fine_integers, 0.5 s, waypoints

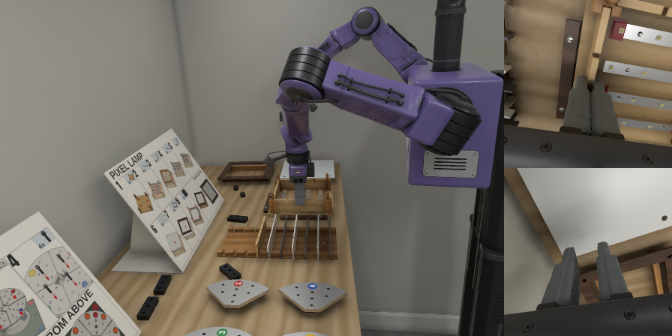R 531 -341 131, 0 0 -100, 0 100 0, 23. L 422 33 51, -1 -1 -100, 17 -99 1, 5. Base. Camera 169 1060 531, 34 -88 -33, -94 -33 -8
53094,-34059,13075,-38,31378,23,2313,42167,3268,5147,31247,2630,-88,526,0,0,0

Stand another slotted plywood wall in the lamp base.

53065,-34034,13075,-38,31380,23,2313,42163,3265,5006,31237,2632,-76,1526,8,0,2
